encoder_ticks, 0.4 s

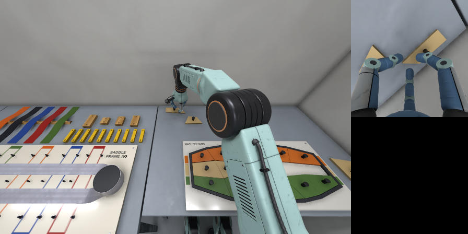R joints -17 37 58 -4 65 9, 624 189 71, 15 4 -99, 98 15 15, 31, tips 0 -23 146, 21 11 147, -21 12 147. Torso joints 131. Base. Head 0 46. Camera 68 210 562, 69 0 -72, 0 -100 0
1852,2469,2704,2002,2790,2153,31,0,-23,146,21,11,147,-21,12,147,131,0,0,2048,2048,2571

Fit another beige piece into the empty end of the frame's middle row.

1838,2605,2467,2001,2874,2170,32,0,-24,146,21,12,146,-21,13,146,131,0,0,2048,2048,2571
